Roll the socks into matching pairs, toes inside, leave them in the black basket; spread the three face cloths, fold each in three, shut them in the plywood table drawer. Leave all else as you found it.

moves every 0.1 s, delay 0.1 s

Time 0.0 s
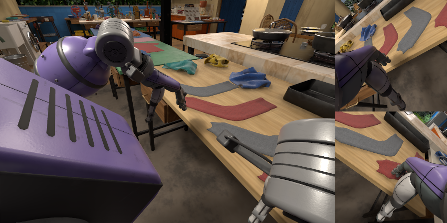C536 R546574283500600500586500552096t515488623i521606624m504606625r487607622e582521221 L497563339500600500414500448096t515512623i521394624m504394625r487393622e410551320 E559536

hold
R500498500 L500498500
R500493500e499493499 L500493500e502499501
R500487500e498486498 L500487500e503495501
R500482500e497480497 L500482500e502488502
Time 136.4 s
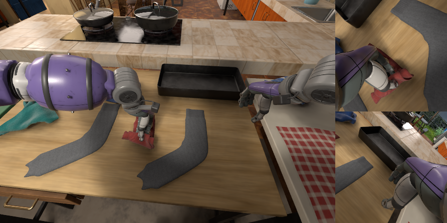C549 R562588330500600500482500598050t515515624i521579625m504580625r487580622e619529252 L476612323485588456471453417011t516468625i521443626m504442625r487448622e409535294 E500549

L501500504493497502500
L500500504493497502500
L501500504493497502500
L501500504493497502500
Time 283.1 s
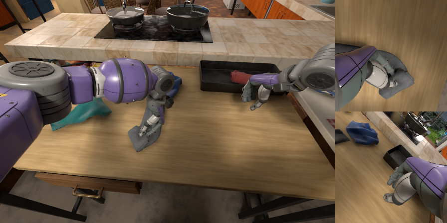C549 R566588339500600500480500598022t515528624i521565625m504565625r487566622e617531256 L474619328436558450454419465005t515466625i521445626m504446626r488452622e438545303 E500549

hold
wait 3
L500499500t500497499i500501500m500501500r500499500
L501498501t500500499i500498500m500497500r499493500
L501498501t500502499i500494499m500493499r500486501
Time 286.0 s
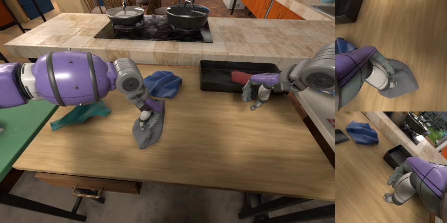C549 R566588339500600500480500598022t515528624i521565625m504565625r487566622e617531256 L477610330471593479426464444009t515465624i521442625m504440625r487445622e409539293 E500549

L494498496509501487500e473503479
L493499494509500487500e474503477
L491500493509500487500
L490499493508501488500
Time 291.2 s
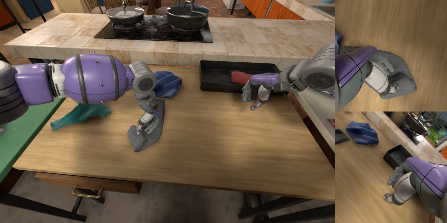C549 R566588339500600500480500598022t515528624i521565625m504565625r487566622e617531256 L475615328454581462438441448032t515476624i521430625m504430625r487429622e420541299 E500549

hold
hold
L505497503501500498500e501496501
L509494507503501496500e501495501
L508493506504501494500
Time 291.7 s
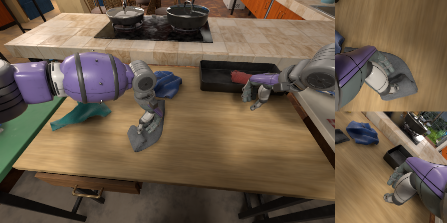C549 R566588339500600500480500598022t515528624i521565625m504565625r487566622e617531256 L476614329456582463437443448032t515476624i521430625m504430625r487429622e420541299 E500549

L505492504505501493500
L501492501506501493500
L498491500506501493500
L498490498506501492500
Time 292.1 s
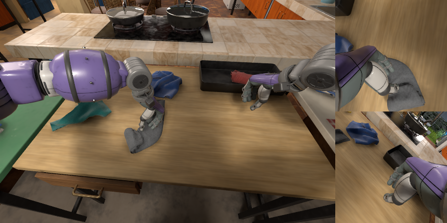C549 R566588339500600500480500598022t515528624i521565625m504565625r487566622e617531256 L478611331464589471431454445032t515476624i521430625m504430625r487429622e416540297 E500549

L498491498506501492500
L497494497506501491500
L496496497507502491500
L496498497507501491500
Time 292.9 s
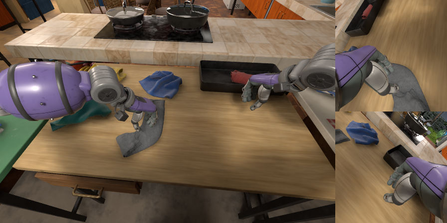C549 R566588339500600500480500598022t515528624i521565625m504565625r487566622e617531256 L476607329489599492420486441032t515476624i521430625m504430625r487429622e398541286 E500549

L493501493506500491500
L492500493506500491500
L491500494506501491500
L491500494506501492500
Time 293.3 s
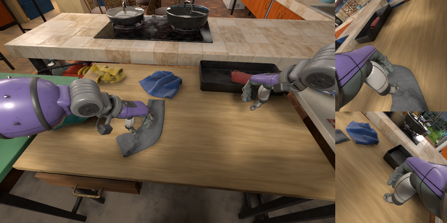C549 R566588339500600500480500598022t515528624i521565625m504565625r487566622e617531256 L473607326503600502419504441032t515476624i521430625m504430625r487429622e390544277 E500549

L491501493506500492500
L492501493505500492500
L493501494505501493500
L493500495504501495500
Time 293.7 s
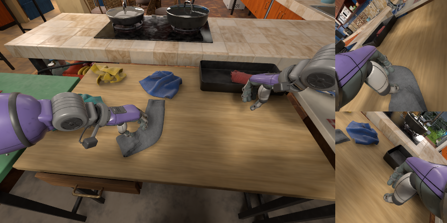C549 R566588339500600500480500598022t515528624i521565625m504565625r487566622e617531256 L470607324515598510420518443032t515476624i521430625m504430625r487429622e383545268 E500549

L494500495503500496500
L496500497502500497500
hold
hold
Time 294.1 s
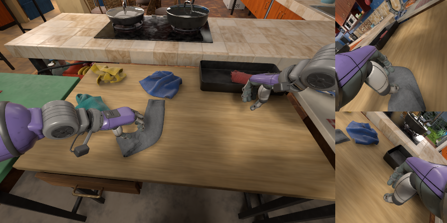C549 R566588339500600500480500598022t515528624i521565625m504565625r487566622e617531256 L468607323520597515421525444032t515476624i521430625m504430625r487429622e380545262 E500549

hold
L496501498
L492501496500501499500
L489501495e495491493
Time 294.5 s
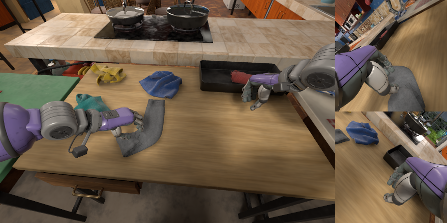C549 R566588339500600500480500598022t515528624i521565625m504565625r487566622e617531256 L467608322521597514421525444032t515476624i521430625m504430625r487429622e380544262 E500549

L489501495501502499500
L489502495501502499500
L488503495501502498500
L488503495501502498500
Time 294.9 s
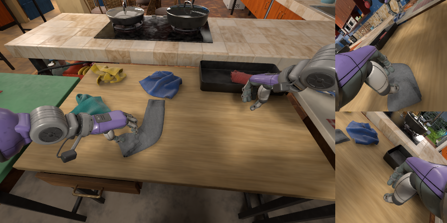C549 R566588339500600500480500598022t515528624i521565625m504565625r487566622e617531256 L462608320523596515420527447032t515476624i521430625m504430625r487429622e378541258 E500549

L488504495
L489505496501502499500
L490505496501502498500
L491505496501502498500
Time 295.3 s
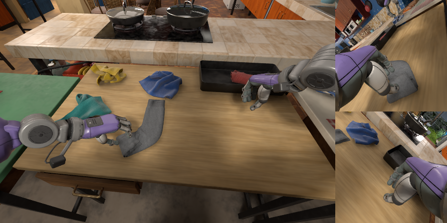C549 R566588339500600500480500598022t515528624i521565625m504565625r487566622e617531256 L457610318526595516419530450032t515476624i521430625m504430625r487429622e376540254 E500549

L491507496501502498500
L492508497501503498500
L494507498501503498500
L496507499501502498500
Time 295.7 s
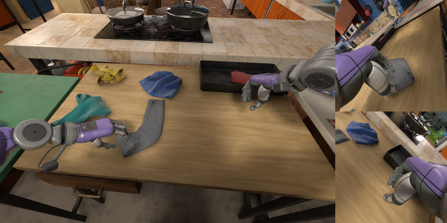C549 R566588339500600500480500598022t515528624i521565625m504565625r487566622e617531256 L454613316529594516418533453032t515476624i521430625m504430625r487429622e375543250 E500549

L497508499501502498500
L499510500501502499500
L501511500
L502511501
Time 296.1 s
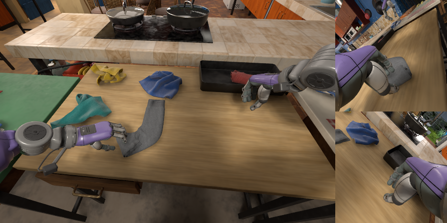C549 R566588339500600500480500598022t515528624i521565625m504565625r487566622e617531256 L453617316532593516418536456032t515476624i521430625m504430625r487429622e375546249 E500549

L504511502500501501500
L504508502499501502500e503499510
L502504501498500503500
L502501501498499504500
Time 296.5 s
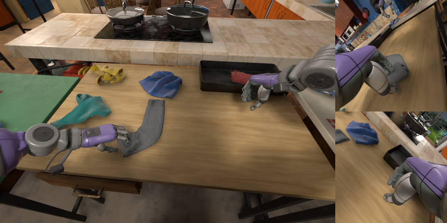C549 R566588339500600500480500598022t515528624i521565625m504565625r487566622e617531256 L454621317530594515417534456032t515476624i521430625m504430625r487429622e377548252 E500549

L502501500498500504500
L501502501498500504500t500501501
L501502501498500503500
L501501501498500503500
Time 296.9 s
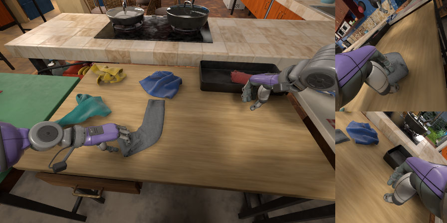C549 R566588339500600500480500598022t515528624i521565625m504565625r487566622e617531256 L454621317524596512415527455031t516476624i521430625m504430625r487429622e377544256 E500549

L501502500499500503500t499502500
L501502501499500503500
L501502500498500503500
L501501500499500503500t499503500
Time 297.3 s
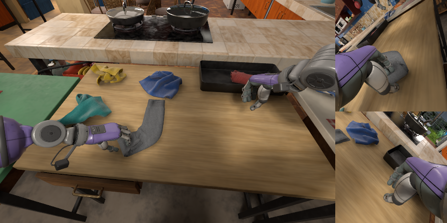C549 R566588339500600500480500598022t515528624i521565625m504565625r487566622e617531256 L455621317520597510414522454031t516476624i521430625m504430625r487429622e378542259 E500549

L500501500499500502500
L500501500499500502500
L500501500499500502500
Lt499502501
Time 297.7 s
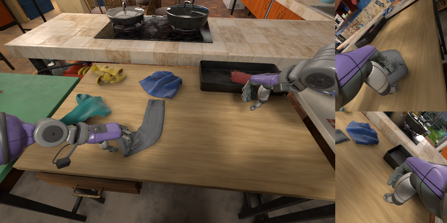C549 R566588339500600500480500598022t515528624i521565625m504565625r487566622e617531256 L455622317516598509413519454032t515477624i521430625m504430625r487429622e379540261 E500549

hold
hold
hold
L501501501500500499500t500497500i500503500m500502500r500504500
L501501501501500498500t500494500i500505500m500505500r500506500
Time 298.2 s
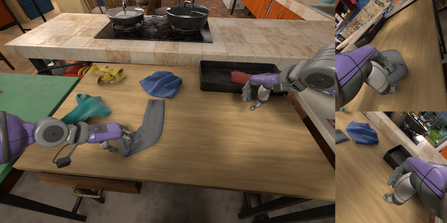C549 R566588339500600500480500598022t515528624i521565625m504565625r487566622e617531256 L455622317516598508413518454032t515477625i521430625m504430625r487429622e379540262 E500549

L502501501502500497500i500505500r500506500
L502501501502500496500t500494500i500505500m500505500r500506500
L502501501502500495500t500495500i500505500m500505500r500506500
L502501501503500495500t500494500i500505500m500505500r500506500
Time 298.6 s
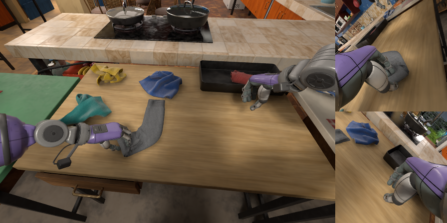C549 R566588339500600500480500598022t515528624i521565625m504565625r487566622e617531256 L455622317520597510414522454021t515471625i521435625m504435625r487436622e379542260 E500549

L502501501503500495500t500494500i500506500m500505500r500506500
L502501501503500494500t500494500i500506500m500505500
L501501500504500492500t500498499i500502500m500501500r500504499
L501502500505500491500t501492497i500505498m500502499r500504499
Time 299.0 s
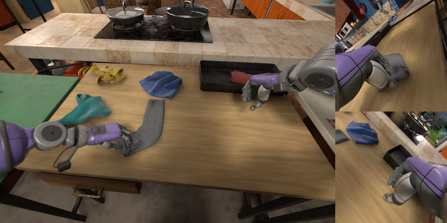C549 R566588339500600500480500598022t515528624i521565625m504565625r487566622e617531256 L457622318528595514416531455009t515465625i521441626m504441625r487443622e378547256 E500549

L501502500506500489500t502486495i500508497m500504498r500504500
L501502501507500487500t502484495i500509497m500505498
L500501501505500491500
hold
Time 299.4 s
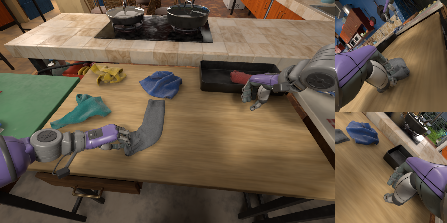C549 R566588339500600500480500598022t515528624i521565625m504565625r487566622e617531256 L457622318542588522422548459003t515461624i521443625m504442625r487447622e378557248 E500549

hold
hold
hold
hold
L500500500499500502500
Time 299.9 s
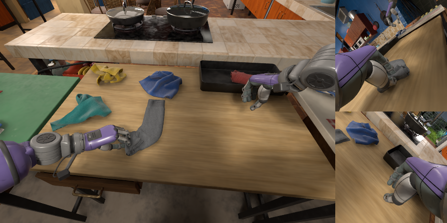C549 R566588339500600500480500598022t515528624i521565625m504565625r487566622e617531256 L458622319545586523424551460003t516460624i522442626m504442625r487448622e379559247 E500549

L500499500499500503500t501488496
L500499500499500503500
L500499500498500503500e499496503
L501499500498500503500i499508497e499496504
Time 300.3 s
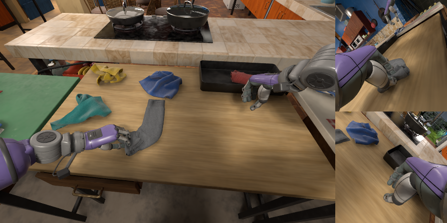C549 R566588339500600500480500598022t515528624i521565625m504565625r487566622e617531256 L457622318541588522422547459003t515460624i522443625m504442625r487448622e378557248 E500549

L501499500498500504500t501489496e499493506
L500499501498500504500
L500498501498500504500m501504499
L501499500497500505500t501490496i499507498
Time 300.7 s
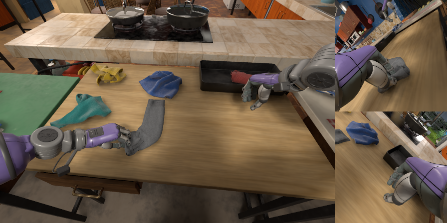C549 R566588339500600500480500598022t515528624i521565625m504565625r487566622e617531256 L458621318536592519419540457003t515461624i521443625m504442625r487448622e378553251 E500549

L501499500497500505500
L500498500498500505500
L500498500498500505500t501490497m500503499
L501498501497500505500
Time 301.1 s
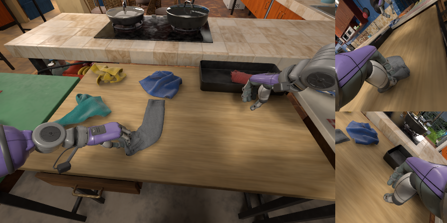C549 R566588339500600500480500598022t515528624i521565625m504565625r487566622e617531256 L458620318529595515416532456003t515461624i521443626m504443625r487448622e378548255 E500549

L501498501497500505500
L501498500497500505500t501491497i500506498
L501498500497500505500t500492498
L501498500497500506500t500493498i500505498e503488511
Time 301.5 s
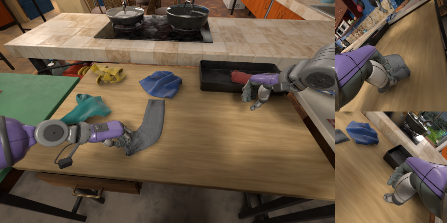C549 R566588339500600500480500598022t515528624i521565625m504565625r487566622e617531256 L458620318522597512415525455003t515461624i521443626m504442625r487448622e378545258 E500549

L501498501497500506500t500494498m500502499r500501500
L501498501497500506500t500495498i500503499
L500499500496500506500t500496499
L501498500497500506500
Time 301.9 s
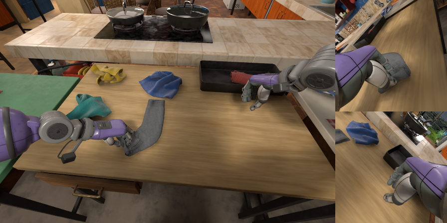C549 R566589339500600500480500598022t515528624i521565625m504565625r487566622e617531256 L458619318513599507413515454004t515462624i521443625m504443625r487448622e380541263 E500549

L501498501497500506500t500493498i499504499
L501498501497500506500t500494498
L501497501497499506500t500495498
L501497501496499506500t500496499i500503499e506495511
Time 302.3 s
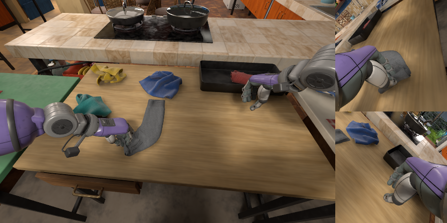C549 R566589339500600500480500598022t515528624i521565625m504565625r487566622e617531256 L458618319504600503412505453004t515462624i521443626m504443625r487449622e381540266 E500549

L501498501496500507500t500497499i500502499m500501500
L502498501497500507500t500496499
L502497501497499506500
L502497501496499506500
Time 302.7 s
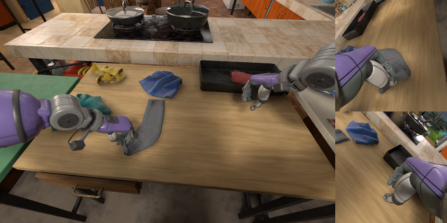C549 R566588339500600500480500598022t515528624i521565625m504565625r487566622e617531256 L458617319494600497412494452004t515462625i521443625m504442626r487449622e384538270 E500549

L501497501496500507500m500502499
L502498501496500507500
L502498501496499507500
L503497502497499507500t500495499
